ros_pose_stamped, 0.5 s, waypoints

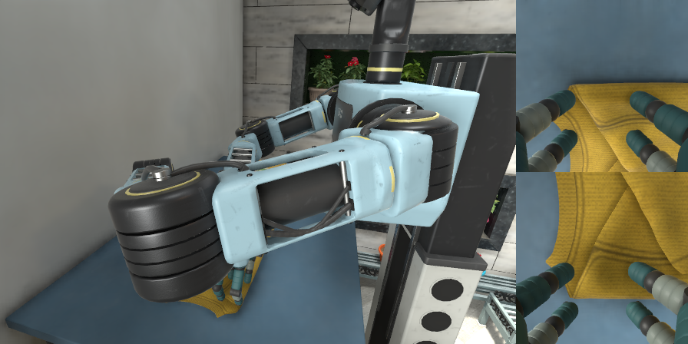R 308 146 38, 3 -3 -100, -12 -99 3, 42, tips 18 -29 131, 19 29 131, -19 28 131, -19 -28 131. L 457 126 39, -4 -2 -100, -13 -99 2, 42, tips 18 29 131, 19 -29 131, -19 -29 131, -19 29 131. Base. Camera 206 578 459, 13 -92 -36, -99 -15 2
right_pose: {position: {x: 0.3076, y: 0.1462, z: 0.0377}, orientation: {x: 0.998, y: -0.059, z: 0.015, w: 0.014}}
right_gripper: {position: 0.0415}
right_thumb: {thumb_x: 0.0183, thumb_y: -0.0292, thumb_z: 0.1314}
right_index: {index_x: 0.0186, index_y: 0.0285, index_z: 0.1313}
right_middle: {middle_x: -0.0186, middle_y: 0.0284, middle_z: 0.1311}
right_ring: {ring_x: -0.0186, ring_y: -0.0285, ring_z: 0.1312}
left_pose: {position: {x: 0.4568, y: 0.1265, z: 0.0391}, orientation: {x: 0.998, y: -0.063, z: -0.019, w: 0.011}}
left_gripper: {position: 0.0417}
left_thumb: {thumb_x: 0.0182, thumb_y: 0.0293, thumb_z: 0.1310}
left_index: {index_x: 0.0186, index_y: -0.0286, index_z: 0.1310}
left_middle: {middle_x: -0.0186, middle_y: -0.0286, middle_z: 0.1308}
left_ring: {ring_x: -0.0186, ring_y: 0.0288, ring_z: 0.1311}
base: {forward: 0.0000, left: 0.0000, turn_left: 0.000}

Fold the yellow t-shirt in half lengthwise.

right_pose: {position: {x: 0.3101, y: 0.1460, z: 0.0165}, orientation: {x: 0.998, y: -0.059, z: 0.016, w: 0.014}}
right_thumb: {thumb_x: 0.0183, thumb_y: -0.0294, thumb_z: 0.1314}
right_index: {index_x: 0.0186, index_y: 0.0287, index_z: 0.1313}
right_middle: {middle_x: -0.0186, middle_y: 0.0280, middle_z: 0.1311}
right_ring: {ring_x: -0.0186, ring_y: -0.0294, ring_z: 0.1312}
left_pose: {position: {x: 0.4560, y: 0.1256, z: 0.0177}, orientation: {x: 0.998, y: -0.063, z: -0.018, w: 0.011}}
left_gripper: {position: 0.0419}
left_thumb: {thumb_x: 0.0182, thumb_y: 0.0295, thumb_z: 0.1310}
left_index: {index_x: 0.0186, index_y: -0.0294, index_z: 0.1310}
left_middle: {middle_x: -0.0186, middle_y: -0.0289, middle_z: 0.1309}
left_ring: {ring_x: -0.0186, ring_y: 0.0291, ring_z: 0.1312}
base: {forward: -0.0001, left: 0.0000, turn_left: 0.000}
